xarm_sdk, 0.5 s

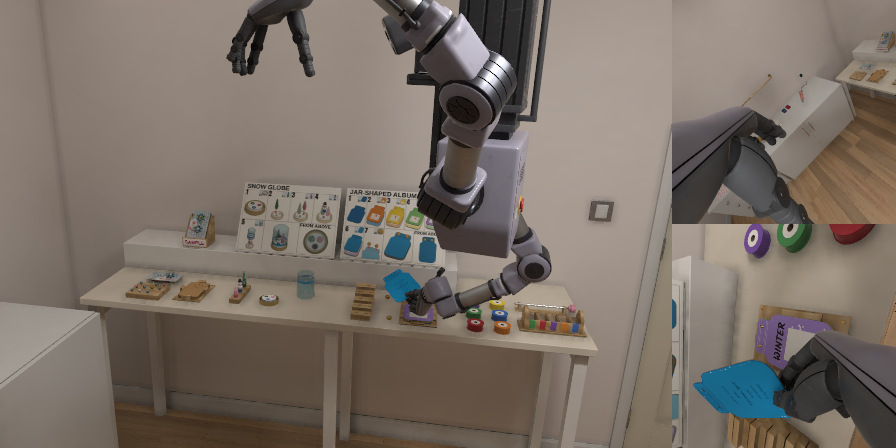R 273 -470 954, 88 -46 -14, -35 -41 -84, 0, tips 15 42 123, 21 53 125, 5 53 124, -12 43 56, -28 40 51. L 293 483 1753, 0 0 -100, -100 0 0, 96, tips 15 12 123, 26 -105 124, 5 -106 125, -16 -106 122, -40 -102 103. Base. Camera -166 1358 1783, 35 -89 -29, -93 -37 2
right.set_servo_cartesian([272.7, -470.4, 954.0, -99.7, -31.3, -112.3])
right.set_gripper_position(0)
right.move_thumb(14.7, 42.0, 123.3)
right.move_index(20.9, 52.9, 124.9)
right.move_middle(5.0, 52.6, 124.2)
right.move_ring(-11.8, 42.6, 55.6)
right.move_little(-27.7, 40.0, 50.6)
left.set_servo_cartesian([293.1, 483.5, 1753.0, 180.0, 0.0, -90.0])
left.set_gripper_position(850)
left.move_thumb(15.0, 12.0, 123.1)
left.move_index(25.9, -105.4, 124.4)
left.move_middle(5.0, -106.2, 125.3)
left.move_ring(-16.1, -106.4, 121.7)
left.move_little(-39.7, -102.0, 103.2)
base.move(0.0, 0.0, 0.0)

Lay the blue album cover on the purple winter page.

right.set_servo_cartesian([253.4, -465.3, 938.7, -100.8, -15.2, -125.8])
right.move_thumb(19.3, 71.8, 107.0)
right.move_index(19.9, 35.7, 116.8)
right.move_middle(5.0, 38.0, 115.0)
right.move_ring(-11.6, 42.6, 55.6)
right.move_little(-27.3, 39.3, 51.1)
left.set_servo_cartesian([293.1, 483.5, 1753.1, 180.0, 0.0, -90.0])
base.move(0.0, -0.1, 0.0)
